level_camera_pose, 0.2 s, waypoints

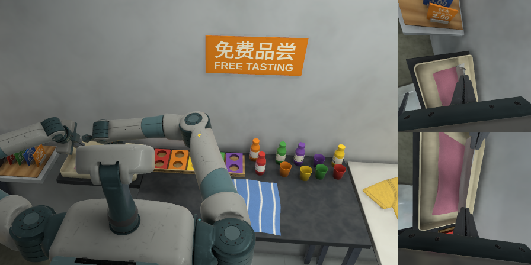R -335 987 1111, 5 81 58, 7 -58 81, 2. L -518 987 1129, 5 81 58, 8 -58 81, 2. Base. Camera 1076, -1 63 77, 100 1 0
R416747528505581558507442581002 L371747532505581558508442581002 B500500500

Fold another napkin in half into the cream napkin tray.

R416755519505583556507444582000 L370755524505583555508444583000 B500501500
